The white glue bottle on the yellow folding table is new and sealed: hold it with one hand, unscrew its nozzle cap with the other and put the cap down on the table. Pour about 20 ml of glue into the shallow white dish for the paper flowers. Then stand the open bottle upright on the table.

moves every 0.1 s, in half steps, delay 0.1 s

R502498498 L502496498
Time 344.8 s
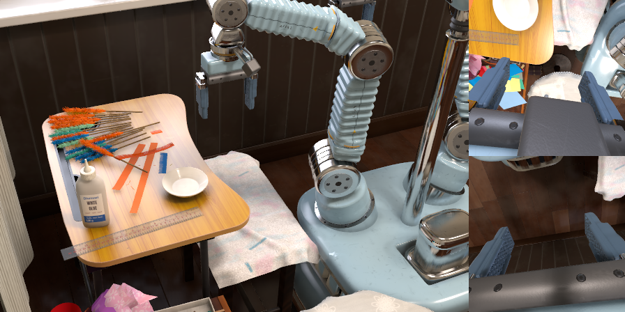C537 R578670607500600500408500462094e650644593 L500670509500600500592500538094e572642525

R499498496498502502500 L498496498500498500500
R491500492495504503500 L491498496502492502500
R477506483489510504500 L475500491503484505500
R460512474482516507500 L460500484505474505500
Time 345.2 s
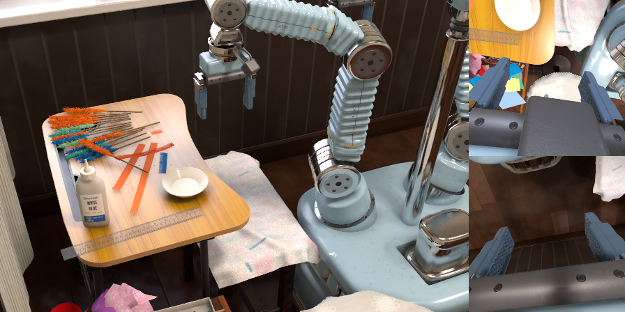C537 R577671605499600497407498465094e649644593 L498670508499600501591501542094e570642525

R446516465476522510500 L447502477507466507500
R437516459473526511500 L439502476509462508500
R435518457471528513500 L438502476508460510500
R433518456471528513500 L434502475508458510500
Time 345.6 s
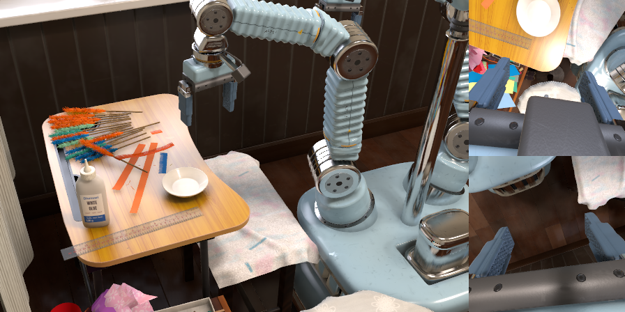C537 R563675597489597479402486484094e644645594 L485672504493600505576502565094e561642524

R433518458471528515500 L438502476506458509500
R433516458471528515500 L438502474506458511500
R433516458471528513500 L438502474506460511500
R435518457471528513500 L438500474506460511500
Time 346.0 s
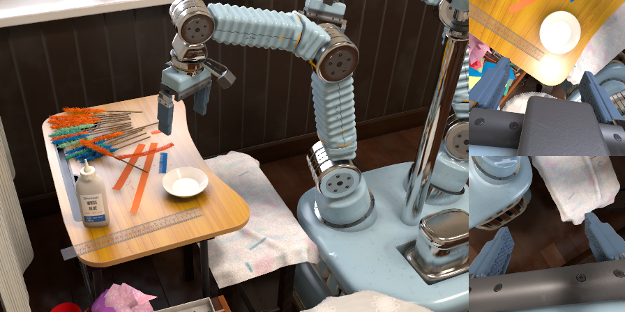C537 R550679589477590464403477505094e640646596 L472672499485599507555503584094e551643523

R433520456471528513500 L438502474506458511500
R433518456471528515500 L440502474504458511500
R433520456471528515500 L442502474504458513500
R435520455471528515500 L442502474504460513500
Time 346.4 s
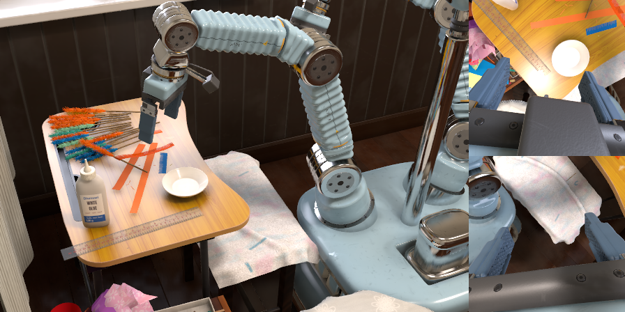C537 R539682582464582455407473525094e638647596 L462673495478597505533503594094e543645522

R435522455471528515500 L442502474504460513500
R435522455471528513500 L442502472502460513500
R436522453471528513500 L444502473502458513500
R436524451469528512500 L444502473502458513500
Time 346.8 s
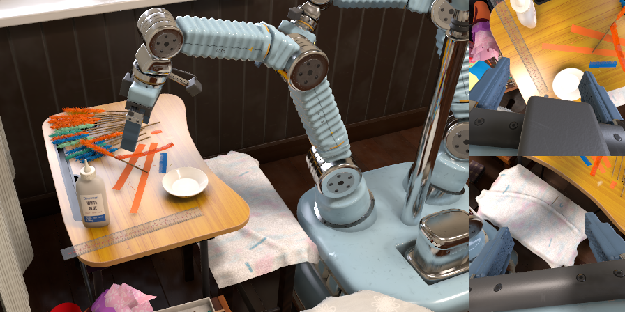C537 R526687574449569448416473547094e636648596 L450674490470595499506503600094e536648521

R438524451471528515500 L446504475502458513500
R438526451471528515500 L446502475499460514500
R438526451471528515500 L450500476499462514500
R438528451471528513500 L452502476500464512500
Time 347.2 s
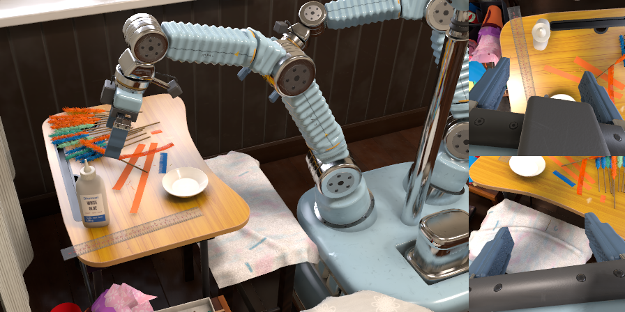C537 R513693564434553447429477566094e632649597 L440675485463593491479502598094e530651520

R440528452471528513500 L463502481500470510500
R439530447471528515500 L474500485500478508500
R443530450473528513500 L487496491499488504500
R448532453475524511500 L494496497500494502500
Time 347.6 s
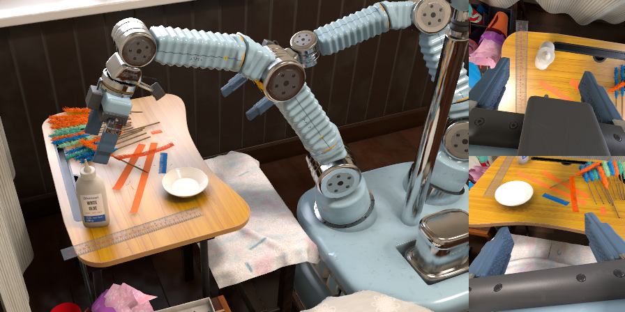C537 R500699554420536453445487583094e623655602 L434676482461591484463500593094e525653519

R454530454478522510500e412622615
R455524461477524512500e404648607
R458512465477522512500
R467506473482518511500
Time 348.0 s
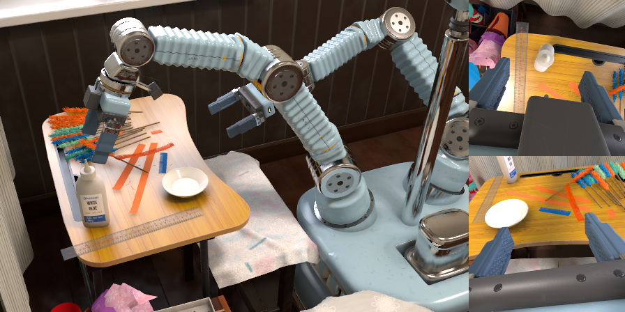C537 R492705547412526460457496590094e607678619 L433676482461591484463500593094e525653519

R479504482488510508500
hold
R499500496498502502500
hold
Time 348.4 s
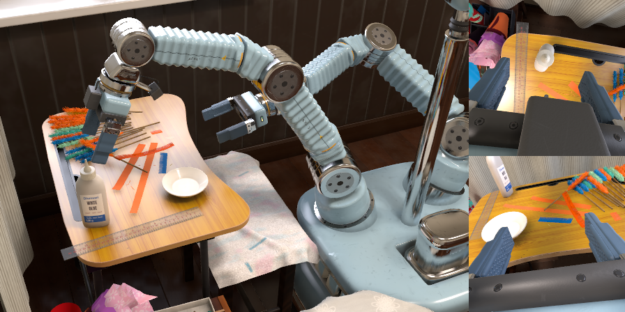C537 R489706545410522463462500593094e601686621 L434676482461591484463500593094e525653519

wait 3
L504496499
R504494499 L504494499
L504492499
hold
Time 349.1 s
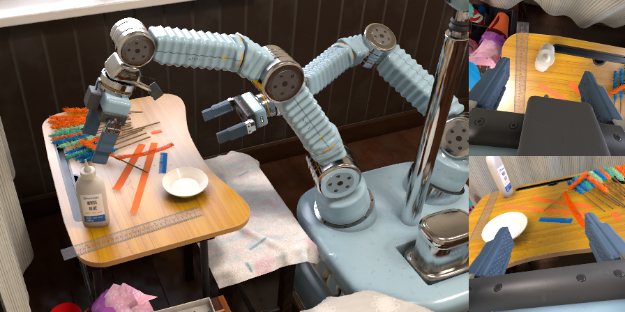C537 R489705545410521463462500593094e601686621 L434676482461591484463500593094e526653519

L502496498
hold
hold
L500504498
L497516495500500500460
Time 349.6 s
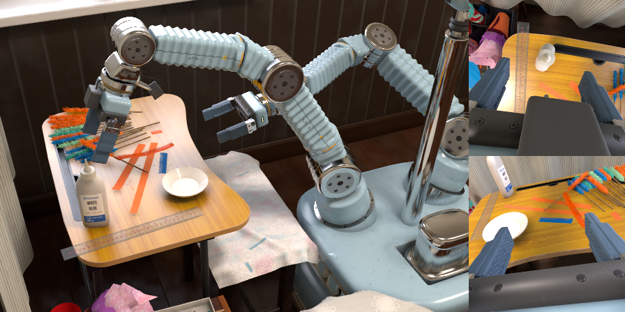C537 R489705545410521463462500593094e601686621 L434676482461591484463500593094e525653519

L491536492500500500460
L484554489500500500468
L480560490
L480552490
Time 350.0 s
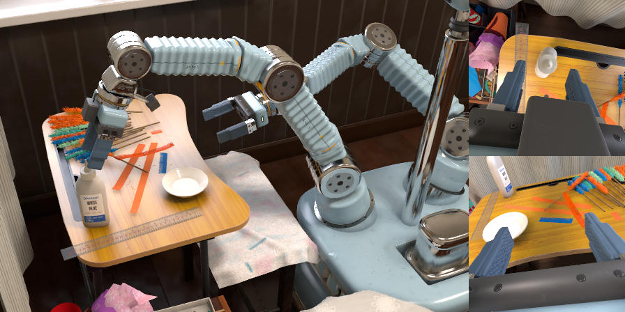C537 R489705545410522463462500593094e601686621 L430687480461591484463500593052e525653519

L485536493
L489524494
L495512495
hold
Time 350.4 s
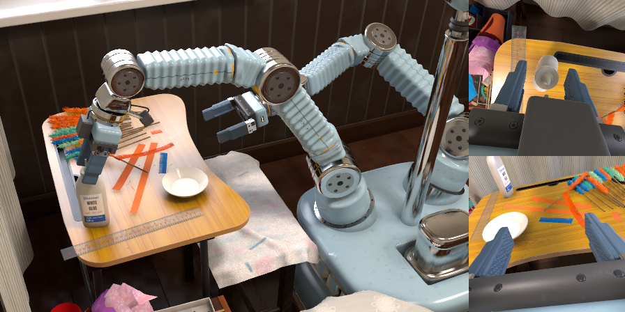C537 R489705545410522463462500593094e601686621 L428692479461591484463500593052e523654519

L502498498
L502496500500500500492
L502496500
hold
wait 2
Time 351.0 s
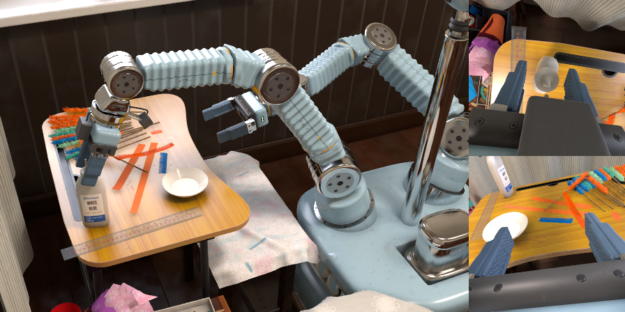C537 R489705545410522463462500593094e601686621 L428692479461591484463500593052e523654519

hold
L502496498500500500460
L502496498500500500460
L502496498500500500490
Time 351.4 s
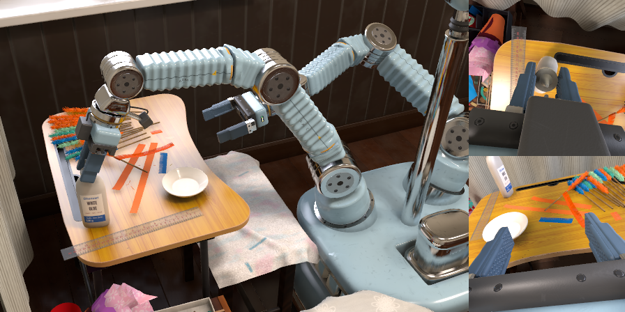C537 R489705545410522463462500593094e601686621 L428692479461591484463500593029e523655519

L502496500500500502490
L502496500500500502490
hold
hold
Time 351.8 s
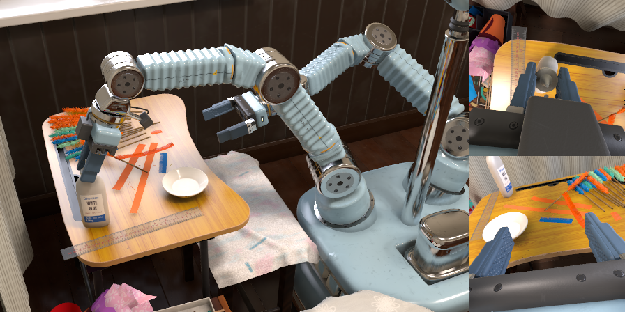C537 R489705545410522463462500593094e601686621 L428692479461591484463501593029e524654519

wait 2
L502484498
L504468501
L514446513
L527434530500496500500
L546446558500492500500
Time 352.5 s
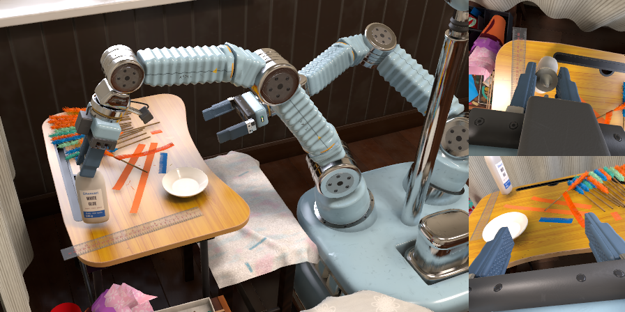C537 R489705545410522463462500593094e601686621 L430684482461591484462500593029e524654519

L564470580500490500500
L573490594502488500500
L575494594502488500500e592464520
L575496594502488498500
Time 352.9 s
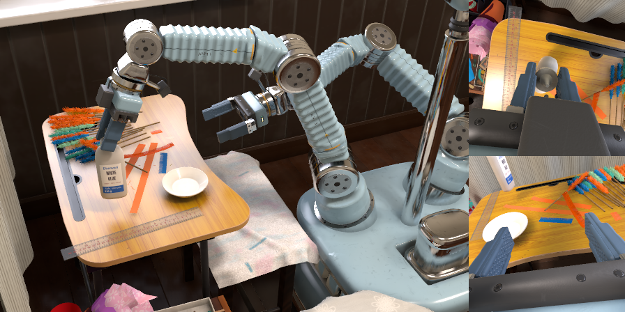C537 R489705545410521463462500592094e601686621 L442681498462590481455500589029e542646523

L577496597500488498500
L577496599500488498500
L577498597500488500500
L577500597502488500500
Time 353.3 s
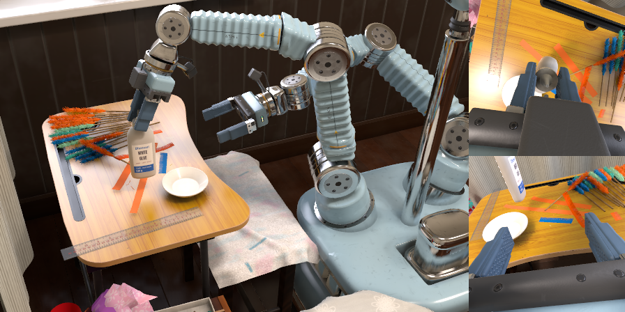C537 R489705545410521463462500592094e601686621 L455681514464590478449501586029e557642526

L575500594502488500500
L572508591502488498500
L567518584502488498500
L546534556
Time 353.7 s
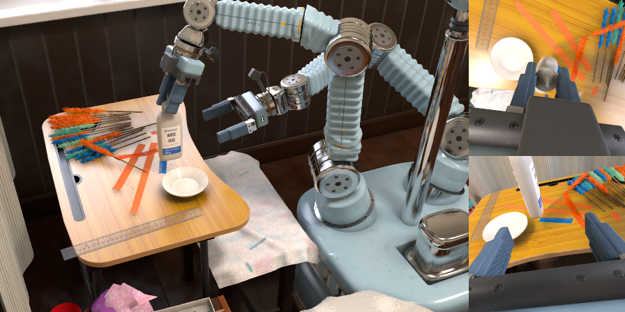C537 R489705545410521463462500592094e601686621 L468682532465590475442500582029e567641529

L522544525
L505544505e503500507
L502530500
L502512500500500500500
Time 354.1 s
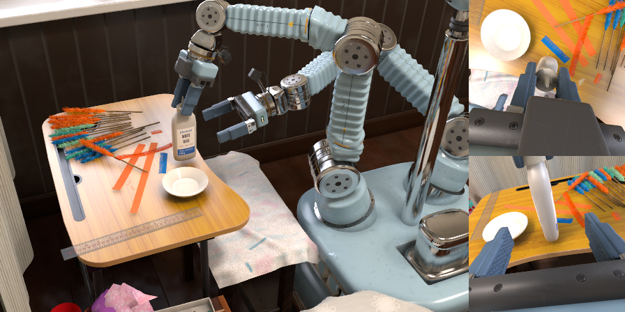C537 R489705545410522463462500593094e601686621 L472691537466591475441500580029e570641530

hold
hold
hold
L502498498500500500519
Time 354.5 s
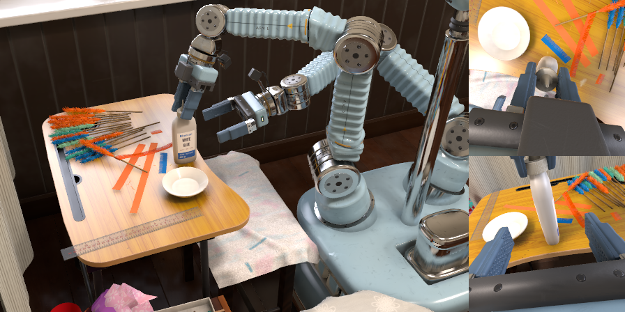C537 R489705545410521463462500593094e601686621 L472692537466591475441500580029e569641530

hold
hold
hold
hold
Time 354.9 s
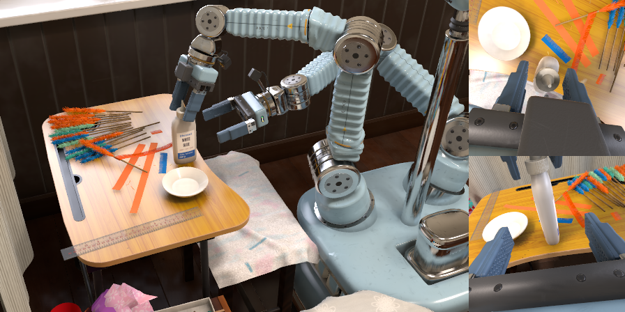C537 R489705545410522463462500593094e601686621 L472692537466591475441500580048e569641530

hold
L502494500503524496500
L504490503506566491500
L503490505507602485500
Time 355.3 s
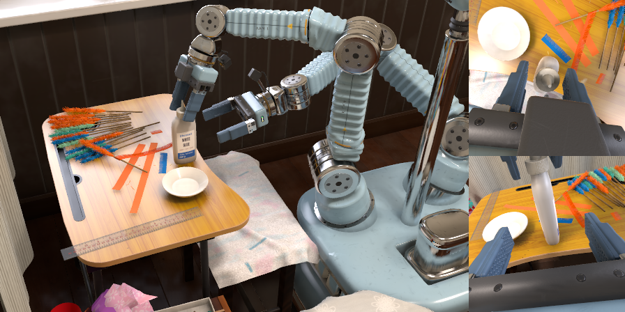C537 R489705545410521463462500593094e601686621 L472692537465591479448500586048e570642527

L505492505503616482500
R496498497 L503498505500620482500
R489502494 L504498503496620481500
R474506487 L504500501493622482500
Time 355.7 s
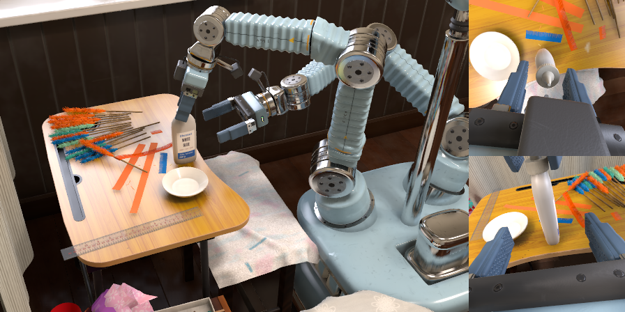C537 R489705545410521463462500593094e601686620 L473691538471595506520500598048e566644514

R457512479 L506500501489622484500
R444516473500500502496 L506500501486620487500
R439518470 L506500499484620489500e444504505
R438514472500502500496 L505498497483620493500
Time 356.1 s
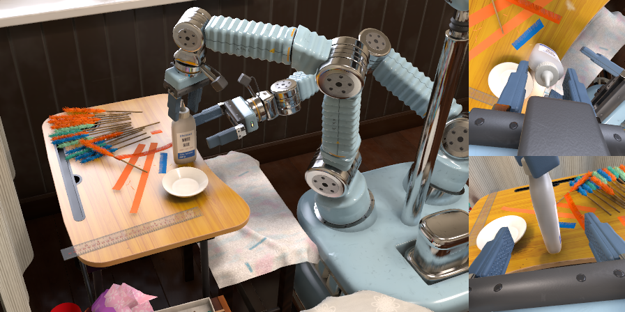C537 R479709540410521463462500592090e593690613 L474692538492599514589500546048e555645511

R440512472 L505498497480620496500
R449508478 L505498497482620500500
R462506484500500502500 L502500498481622502500
R478500490 L502498498487620506500
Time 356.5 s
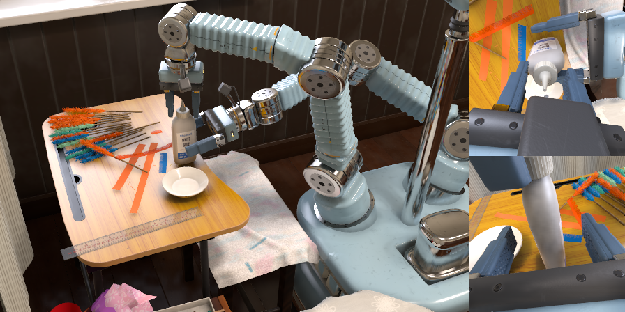C537 R469711536410522463462500593086e587692603 L474692538501600505597500478048e549646512

L502498498493620505500
R501496496500500500497 L502496498498620502500
L502496498500620500500
L500496500500596500500
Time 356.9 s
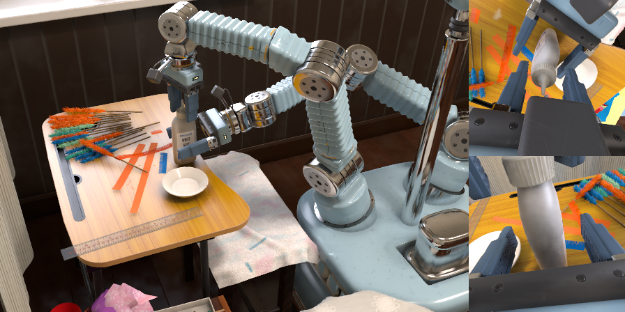C537 R467712535409521463462500593083e586693602 L474692538501600500544500410048e547647509

L502496498500554500500
R502496500500500500496 L502498500500518500496
hold
R502496500500500500496 L502496500502500502496
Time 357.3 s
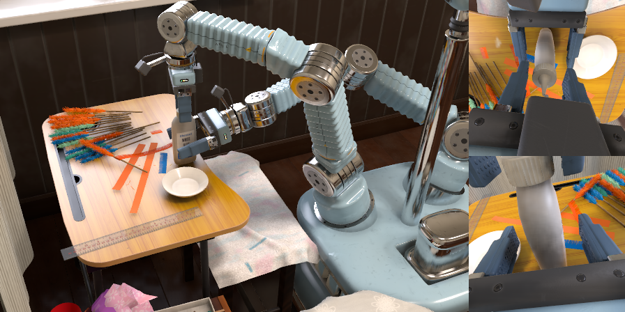C537 R467712535409521463462500593079e586693602 L474692538501600500521500402044e547647509

hold
R502496498500500502496 L502496498500500500496
hold
R500498498500500500496 L502498498500500500496
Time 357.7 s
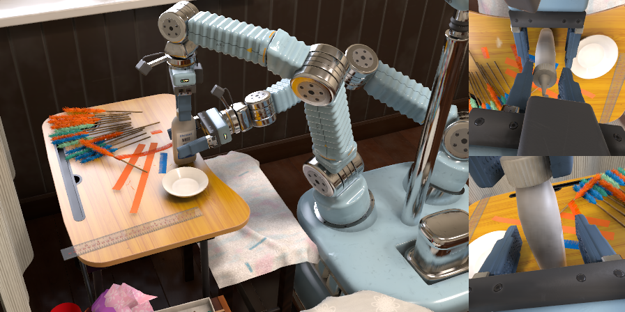C537 R467711535409521463462500593071e586693602 L474692538500600500521500402036e547647509

L502496498
R502496498502500500496 L502496498500500500496
hold
R502496500500500500496 L502496500500500500496
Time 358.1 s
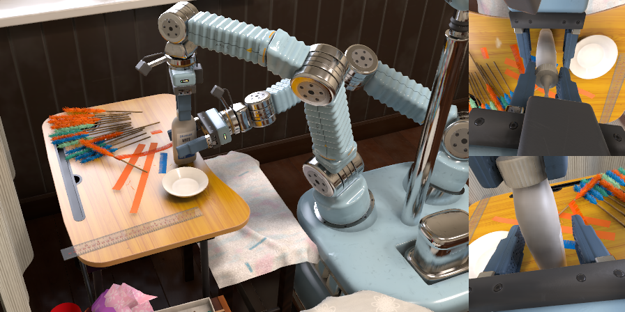C537 R467712535409521463462500593063e586693601 L474692538500600500521500402030e547647508

hold
R502498500500500500496
hold
R502498500500500500496
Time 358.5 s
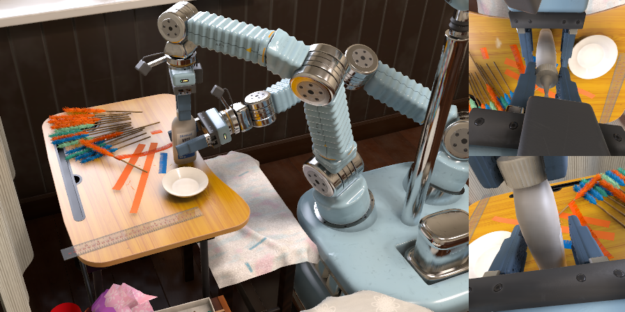C537 R467712535409521463462500593055e586693601 L474692538500600500521500402029e547647508

R502496498
R502496498500500500496
hold
R502496498500500500496
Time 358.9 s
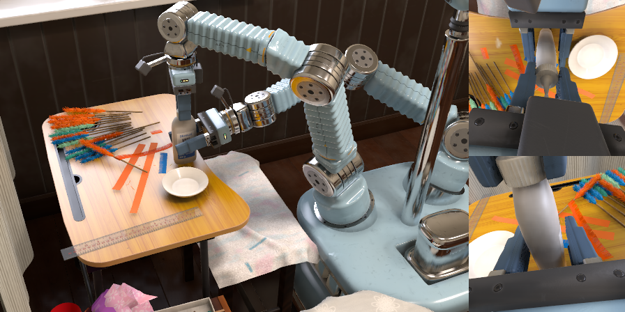C537 R467712535410521463462500593047e586693601 L474692538500600500521500402029e547647508

hold
R502496500500500502496
hold
R502498500500500500496
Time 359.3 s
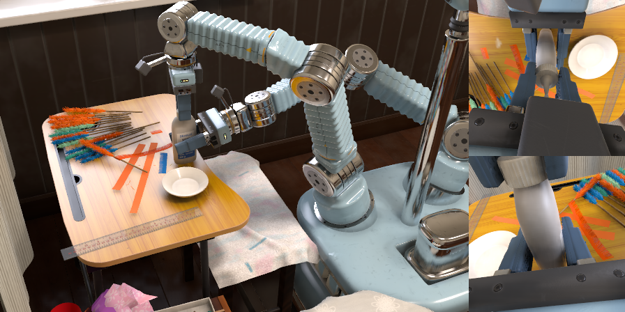C537 R467712535409521463462500593039e586693602 L474692538500600500521500402029e547647508

hold
R503496496500500500496
R502496498
R502496498500500500496
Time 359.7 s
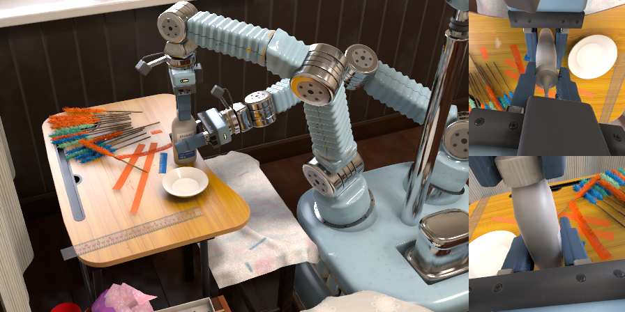C537 R467712535409521463462500593034e586693602 L474692538501600499521499402029e547647509

hold
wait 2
L502496500502484500490
L502496500502464502500
L502496500502424502500
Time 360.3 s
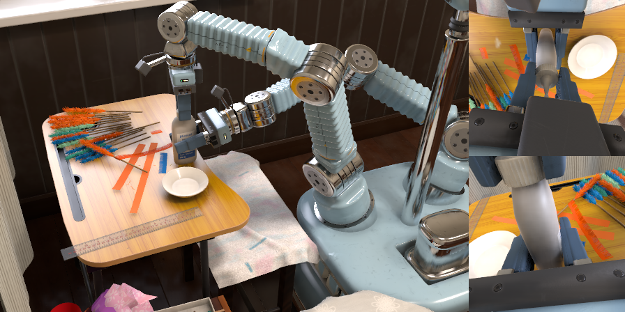C537 R467712535410521462461500592034e587692601 L474692538501600499529499404029e547647509

L500496500502388502500
L500496500502364502500
L500494498500360502500
R502496500500502500500 L500494498500362502500
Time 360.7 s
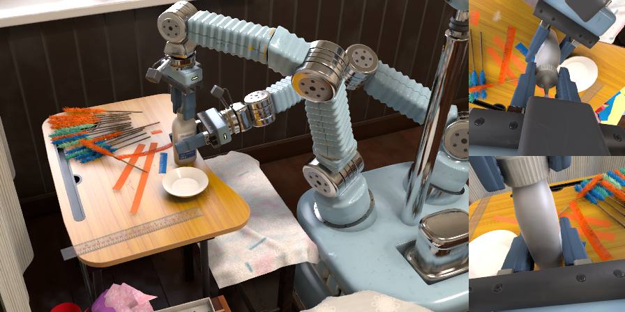C537 R467712535410521463462500593034e586693601 L474692538501600500582499443029e548646511

L500496498500362502500
L502496498500364502500
L502496498498364502500
L502496498498364500500
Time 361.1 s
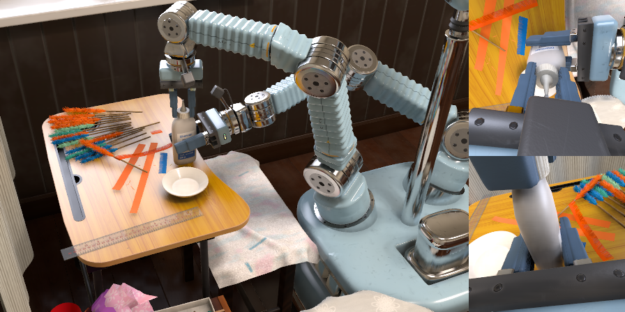C537 R467712535409521463462500593034e586693602 L474692538500600501596500529029e550645514

L502496498498364500500
L503496496498364500500e504494521
L502496498498364500500
L503496496498364498500
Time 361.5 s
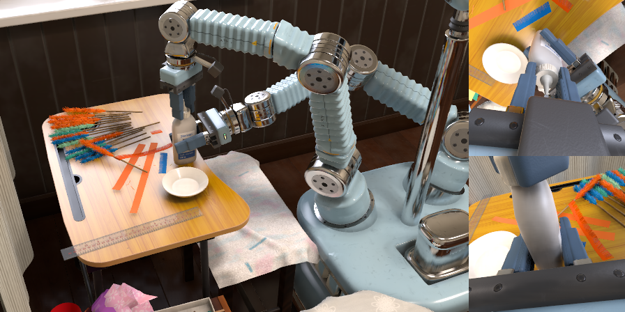C537 R467712535410521463462500593034e586693602 L474692538499600501538499592029e551644517

L504496499498364498500
L505496497498364498500
L504496499498362498500
L504496499498364498500
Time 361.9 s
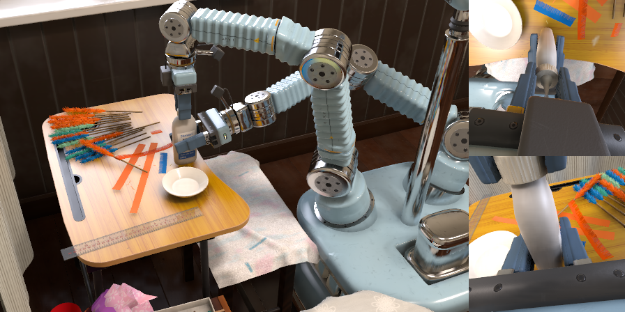C537 R467712535410521463462501593034e586693602 L474692538499600501452499588029e552644520

L504494499498364498500
L504494499500364498500
L504496499500364498500
L504496499500364498500
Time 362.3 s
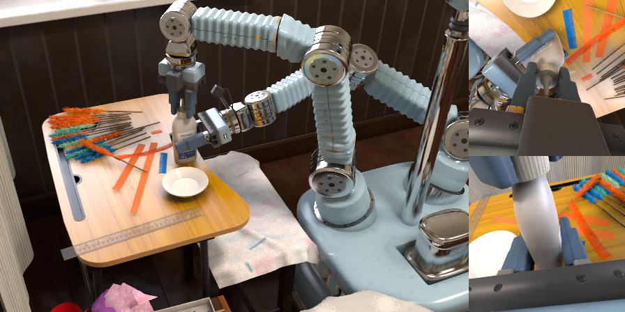C537 R467712535410522463462500593034e587692601 L474691538499600500402499517029e552643522

L504496501500364498500
L504494501500362498500
L502494500502372498514e498498522
L502496500502414498500
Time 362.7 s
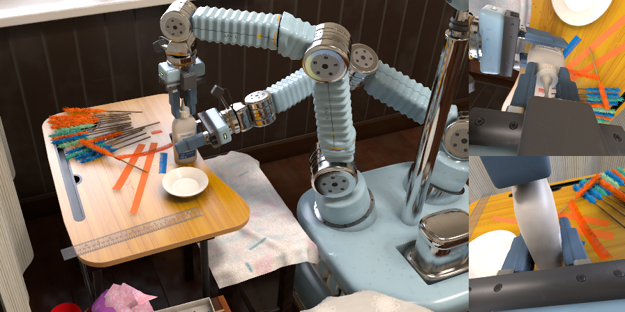C537 R467712535410522463462500593034e586692601 L474691538500600500431500428038e553643525

R502496498 L502496498500460500500
L502496500500492500500
L502496498500508500500
L502498498500550500500
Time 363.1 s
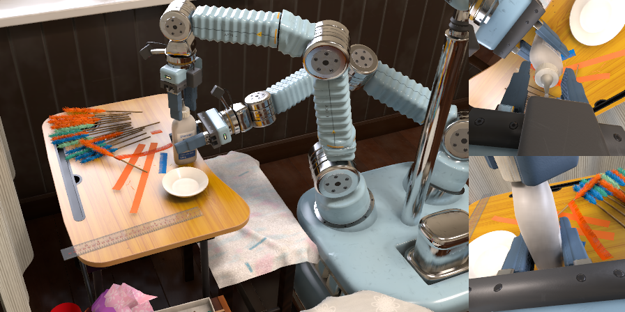C537 R467712535409521463462500593034e586693602 L474691538500600500445500417043e553643526

L502498498500596500500
L502496500500628500500
L502496498500634500500
L502496498500634500500
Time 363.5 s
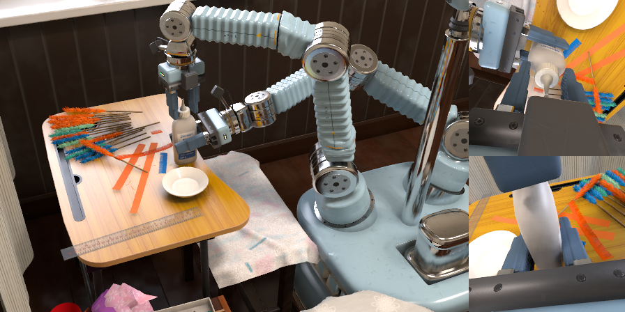C537 R467712535409521463462500593034e586693602 L474691538500600500403500475043e552643524

L502496498500636500500
L502496500500636500500
L502496500500628500460
L502498498500586500460
